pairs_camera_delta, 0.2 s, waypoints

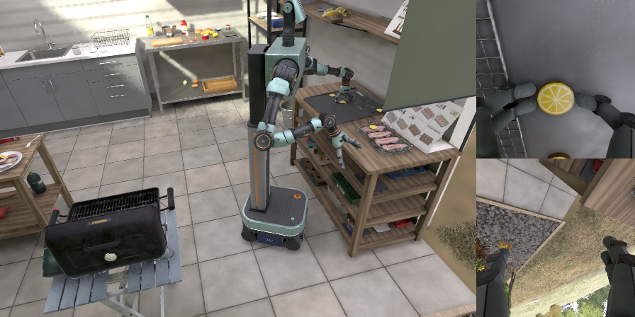R 563 -11 1517, 60 73 33, 66 -68 33, 126, tips 0 -75 146, 12 74 147, -12 74 147. L 808 -430 2342, 6 81 58, -97 18 -15, 49, tips 0 34 131, 12 -33 132, -12 -33 132. Base. Camera 1870, -6 -81 -58

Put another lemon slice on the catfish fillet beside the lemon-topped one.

R: position x=+0 y=+0 z=+0 rotation rx=+0.1 ry=+0.0 rz=+0.1 thumb thumb_x=+0 thumb_y=+0 thumb_z=+0 index index_x=+0 index_y=+0 index_z=+0 middle middle_x=+0 middle_y=+0 middle_z=+0 | L: position x=+0 y=+1 z=+1 rotation rx=+0.0 ry=-0.1 rz=+0.1 grip=-4 thumb thumb_x=+0 thumb_y=-4 thumb_z=-1 index index_x=+0 index_y=+4 index_z=-1 middle middle_x=+0 middle_y=+4 middle_z=-1 | base forward=+0 left=+0 turn_left=+0.0
